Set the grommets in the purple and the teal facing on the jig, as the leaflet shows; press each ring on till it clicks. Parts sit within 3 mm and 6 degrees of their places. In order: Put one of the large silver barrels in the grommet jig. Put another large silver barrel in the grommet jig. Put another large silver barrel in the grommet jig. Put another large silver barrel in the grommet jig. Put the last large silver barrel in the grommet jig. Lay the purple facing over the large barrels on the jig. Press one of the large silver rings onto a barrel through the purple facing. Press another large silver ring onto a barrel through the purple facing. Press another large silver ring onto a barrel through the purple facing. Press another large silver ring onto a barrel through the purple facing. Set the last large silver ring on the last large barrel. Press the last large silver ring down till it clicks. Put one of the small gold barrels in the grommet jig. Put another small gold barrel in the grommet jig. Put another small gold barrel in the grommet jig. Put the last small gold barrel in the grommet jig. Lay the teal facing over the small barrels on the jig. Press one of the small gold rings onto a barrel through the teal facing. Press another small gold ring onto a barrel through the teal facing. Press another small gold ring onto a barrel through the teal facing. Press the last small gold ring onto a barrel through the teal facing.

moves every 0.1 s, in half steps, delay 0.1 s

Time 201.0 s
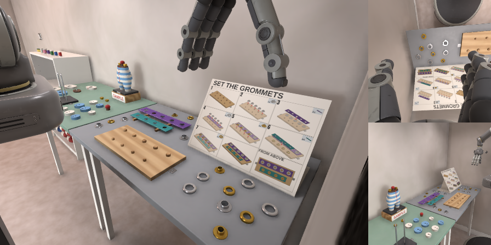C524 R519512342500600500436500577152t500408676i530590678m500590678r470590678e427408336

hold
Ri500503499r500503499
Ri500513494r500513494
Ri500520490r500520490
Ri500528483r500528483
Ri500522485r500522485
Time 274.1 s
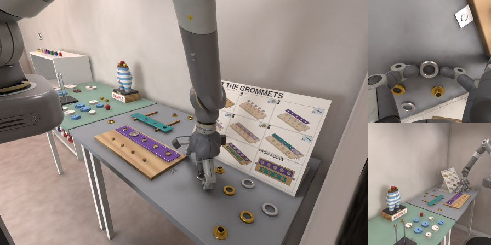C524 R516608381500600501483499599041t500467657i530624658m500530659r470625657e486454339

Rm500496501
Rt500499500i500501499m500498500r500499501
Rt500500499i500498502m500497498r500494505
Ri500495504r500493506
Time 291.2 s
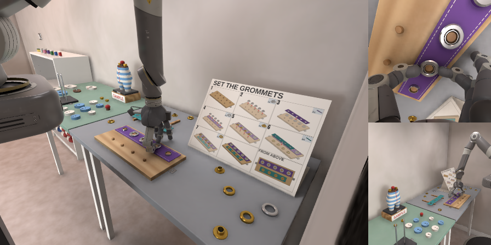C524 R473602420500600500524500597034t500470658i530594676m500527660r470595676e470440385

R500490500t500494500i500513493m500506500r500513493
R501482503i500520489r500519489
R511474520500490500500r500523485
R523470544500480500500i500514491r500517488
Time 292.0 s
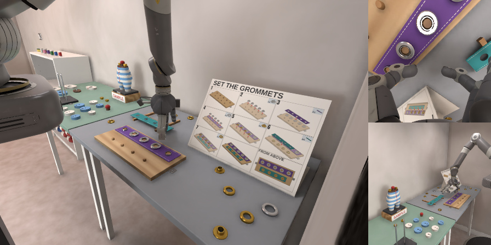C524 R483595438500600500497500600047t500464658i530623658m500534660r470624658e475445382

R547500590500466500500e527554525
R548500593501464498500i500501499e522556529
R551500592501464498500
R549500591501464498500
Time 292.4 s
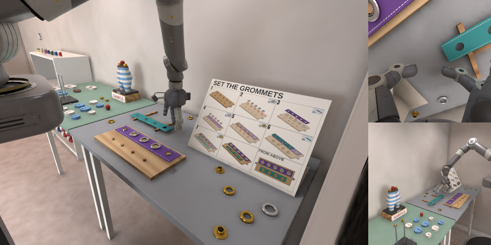C524 R494595459499600499470500595047t500464658i530624657m500534660r470625657e480458389

R547500590501464498500
R550500589501466498500
R554500587503466499500
R558500580503466499500
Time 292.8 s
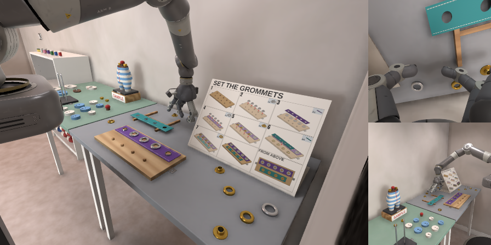C524 R504595476499600499448500586047t500464658i530625657m500534660r470625657e481468397

R563500559501466498500
R564500533502466497500
R563500499502466497500
R560500472501466498500
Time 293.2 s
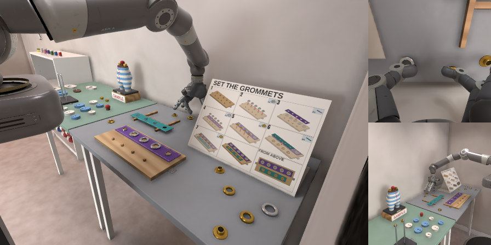C524 R519595486499600499425500566047t500464658i530625657m500534660r470625657e480484406

R555508460501466498500e525518468
R548518461501468498500e524520470
R529524473500476500500e511516485
R511520488500484500500e506514494
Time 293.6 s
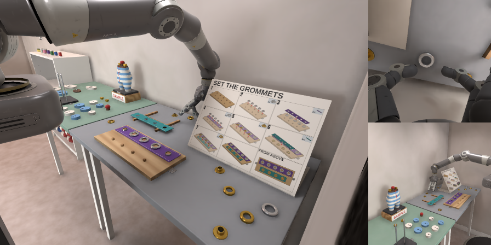C524 R529599478499600500412500547047t500464658i530625657m500534660r470625657e484488401

R502512497e504510498
hold
hold
hold
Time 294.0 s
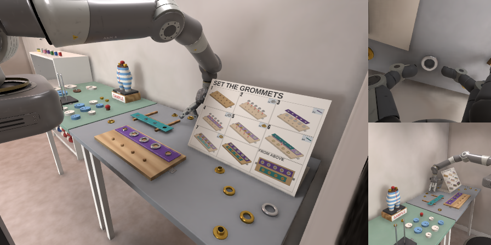C524 R529600478500600500410500544047t500464658i530625657m500534660r470625657e484490400

R501508503
R501518503
R500528500
R500530500
R500526500
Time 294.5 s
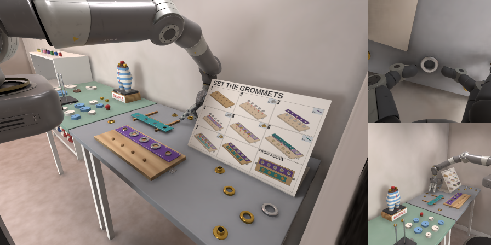C524 R529605478500600500410500544047t500464658i530625657m500534660r470625657e484494402

R500516500
hold
hold
R500502500
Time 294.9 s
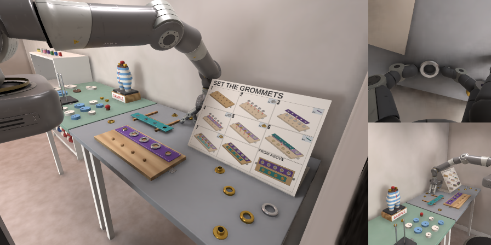C524 R529608478500600500410500544047t500464658i530625657m500534660r470625657e484495402

hold
Rt500503500m500496500
Rt500504500
Rm500495500
Rt500506500m500496500
Rm500496500
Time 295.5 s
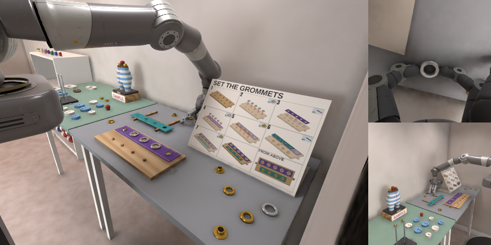C524 R529608478500600500410500544040t500467658i530625657m500530659r470625657e484495402

Rt500505500m500496500
Rt500499500m500499500
Rt500500499i500496504m500496499r500497503
Ri500494505r500494505
R500496500t500502499i500493506m500496499r500492507
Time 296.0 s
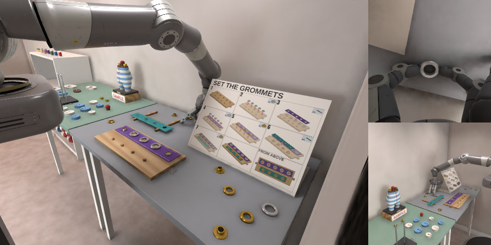C524 R529608478500600500410500544036t500469658i530623658m500528660r470623658e484495402

R500490500i500492506r500493505
R500482500t500503500i500492506r500493505
R499470502i500492506m500497499
R490454506500508500500i500492505r500493504
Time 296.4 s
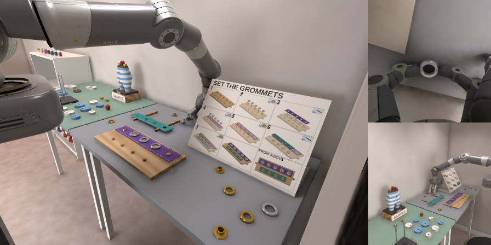C524 R529606478500600500410500544034t500469658i530615665m500527660r470615665e484493402

R474446513500520500500t500503499i500493504m500496499r500493504
R448460526500528500500i500495503r500493504
R427480534500534500500
R415494527500536500500
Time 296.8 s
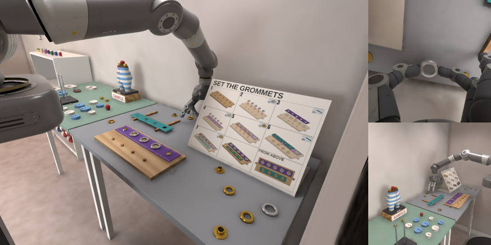C524 R523596481500600500417500556034t500469658i530606670m500527660r470607669e482484402

R412498512499536502500
R406498494499534502500e490456494
R402500482500532500500
R400500472502532501500
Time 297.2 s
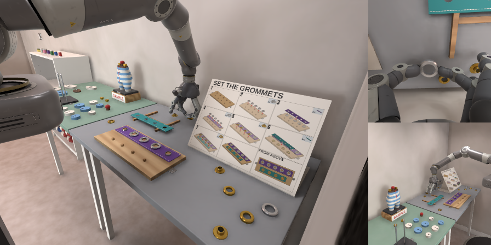C524 R503595485500600500435500576034t500469658i530605671m500527660r470606670e479475404

R400498465501534503500
R403498460499534502500
R403500460499532502500
R401500459499532502500e475458499
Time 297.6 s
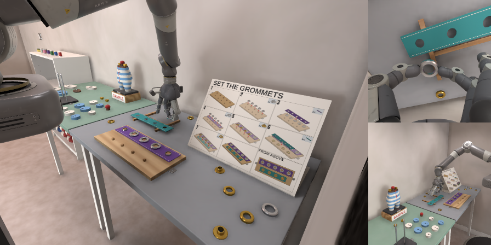C524 R481595477501600500457500590034t500469658i530605671m500526660r470606670e474462402

R401500459499532502500
R403500460499532502500
R403500460499534502500
R402500462499534502500
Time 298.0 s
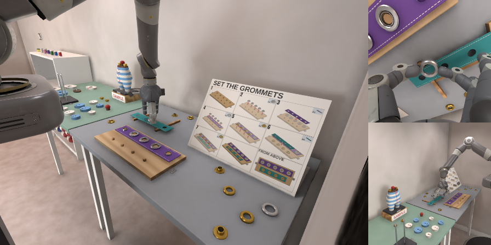C524 R457595467500600500484500599034t500469658i530605671m500526660r470606670e464450404

R405500461499532502500e452466519
R414502464499528502500e457474519
R427506470500524500500e460482521
R451512481500518500500e473494519
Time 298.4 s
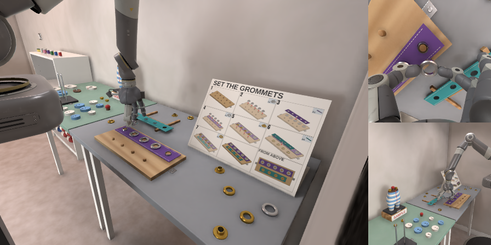C524 R439595460500600500505500600034t500469658i530605671m500526660r470606670e456444408

R475514490499510502500e485504514
R493510496499504502500e496504507
R498502499e502502501
hold
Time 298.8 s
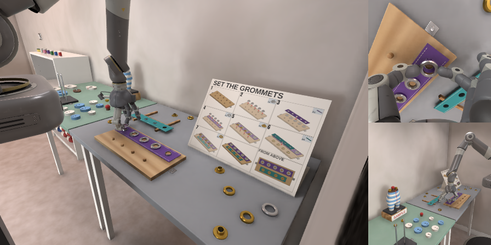C524 R432598457500600500514500599034t500469658i530605671m500526660r470606670e452444411

R500500500
R500502500t500505498i500501499m500494498r500501500
R500508500t500510496i500502499m500486494r500502499
R499514502t500516492i500499500m500477488r500499501
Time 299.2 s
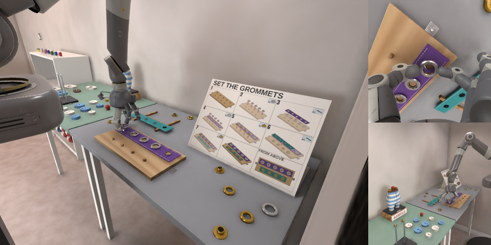C524 R432598457500600500514500599034t500469658i530605671m500526660r470606670e452444411

R499516502t500519491i500495503m500473486r500494503
R500514500i500492504m500472485r500492504
R501512498t500520490i500492504r500492504
R501512498i500494503r500494503
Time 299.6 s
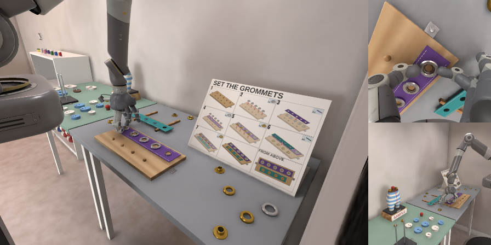C524 R431601457500600500514500599033t500470659i530602673m500526659r470602673e452446413

R501518498i500496502
R500520500
R500518500i500498501r500498501
R502516501
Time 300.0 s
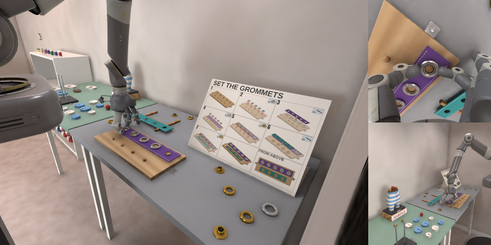C524 R431602457500600500514500599034t500470657i530596676m500527660r470596675e451447414

R502508501
R502502501
R502502501
R500502500
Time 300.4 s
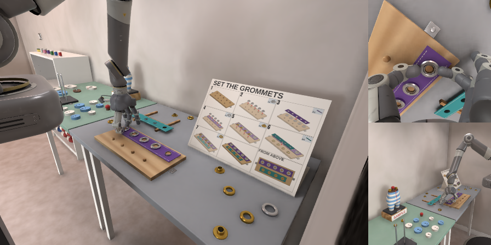C524 R432602457500600500514500599033t500470658i530595676m500527660r470595676e452446413

hold
hold
R500502500t500510496m500484493
R500500500t500499500m500499500
Rt500498500m500501500
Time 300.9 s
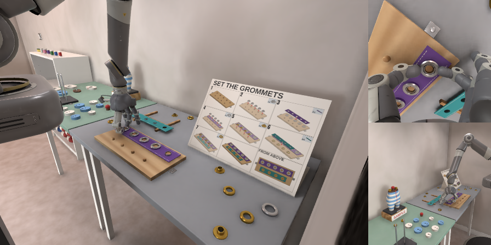C524 R432602457500600500514500599033t500470658i530595676m500527660r470595676e452446413

R500498500t500497500m500503500
Rt500496500m500505500
R500496500t500494500i500508496m500507500r500508496
R500492500i500519490r500518490
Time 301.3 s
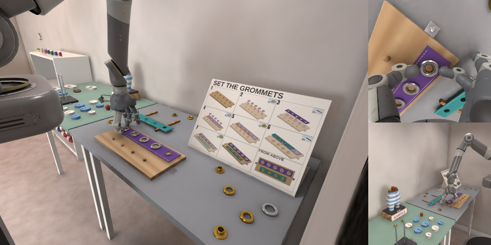C524 R432602457500600500514500599039t500467658i530595676m500530660r470595676e451446413

R501488498t500497500i500520488m500503500r500520488
R508478493i500516489r500518488
R518472485501498498500i500510492r500513490
R537478468499496497500i500509492r500509493
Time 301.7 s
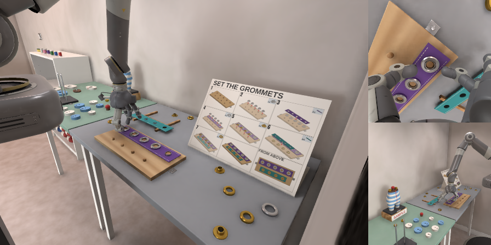C524 R434597456500600501513499599047t500464658i530618663m500534660r470619662e452442409

R552488454499494497500i500507495
R562496448499494497500r500503498e527486458
R564500445499494497500
R564500445499496497500
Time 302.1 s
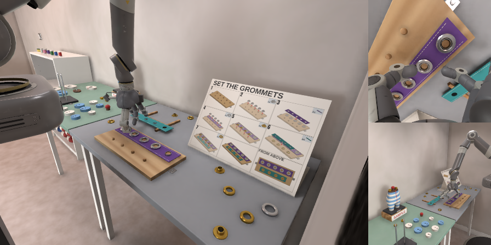C524 R444595446502600500509499600047t500464658i530624657m500534660r470625657e455439403

R564498445499494497500
R565500443499494497500r500501499
R566500446500494496500
R564500445500494496500r500502498
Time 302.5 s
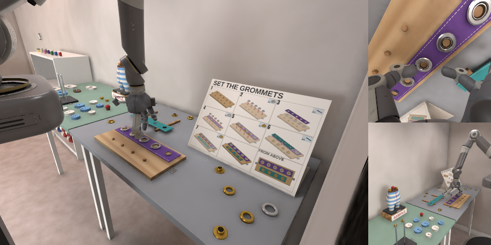C524 R459595434504600501505499600047t500464658i530624657m500534660r470623658e460436394

R564500445499494497500
R565500443499496497500
R564500445500496496500e523498456
R564500445500494496500e522498455
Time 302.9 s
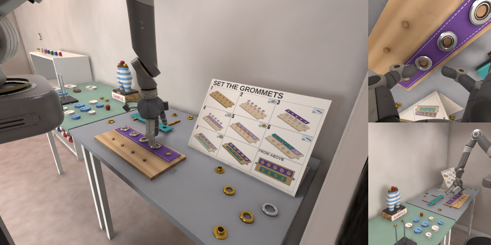C524 R473595422506600501500499600047t500464658i530624657m500534660r470623659e464435385

R564500445499494497500
R564500445499494497500
R564500445500494496500
R566500446500494496500
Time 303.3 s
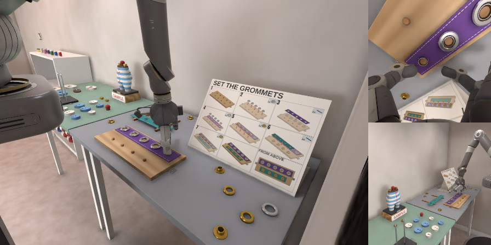C524 R488595409509600502495499600047t500464658i530624657m500534660r470623659e469435374

R566498446500496496500
R565500443500496496500
R565500443499494497500
R564500445501494498500
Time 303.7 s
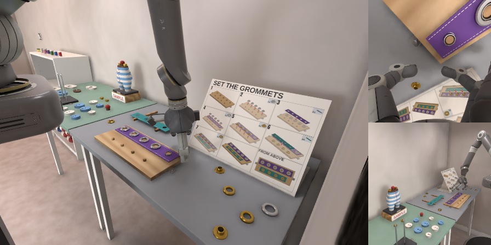C524 R504595395511599502490499600047t500464658i530624657m500534660r470623659e474436360

R564500445502494497500e517514434
R564500445500494496500e515514437
R564500445500494496500
R564498445500494496500
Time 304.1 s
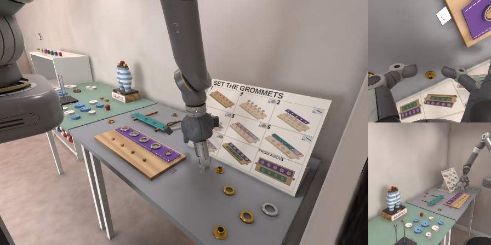C524 R517595385513599504486498599047t500464658i530624657m500534660r470623659e477439348

R564500445502496497500
R565500443502496497500
R565500443502494497500
R564498445500494496500
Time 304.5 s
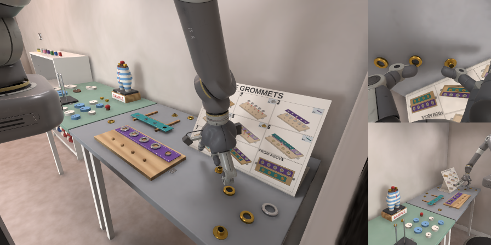C524 R531595372515599505482498598047t500464658i530624657m500534660r470623659e479444335

R563500447500494496500
R564500445499494497500
R564500445502494497500
R562502446502496497500
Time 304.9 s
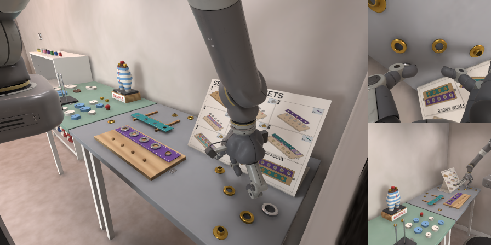C524 R546595360517598506477498597047t500464658i530624657m500534660r470623659e480450323

R559506451500496496500e504540456
R549514459500496496500e507540465
R537518468501496498500
R520518482501498498500
